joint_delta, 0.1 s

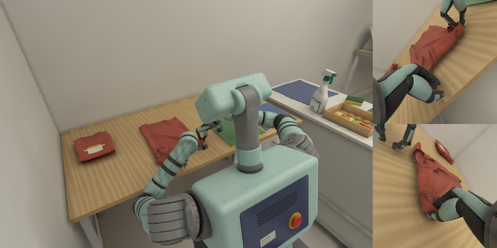R joints 69 61 -48 99 94 -68 20, 595 -162 802, 0 0 -100, 67 75 0, 0, tips 13 33 105, 19 43 106, 3 37 105. L joints 60 16 -39 117 85 -159 130, 486 10 808, -7 0 -100, -100 0 7, 14, tips 13 -26 104, 18 -52 105, 4 -52 105. Torso joints 129. Base. Camera -197 337 1523, 74 -38 -55, -48 -88 -4

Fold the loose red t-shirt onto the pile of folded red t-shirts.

Rt505536479i496474486m501489493 L500501499502504496505499t500500500i500499500m500500500 B500500500
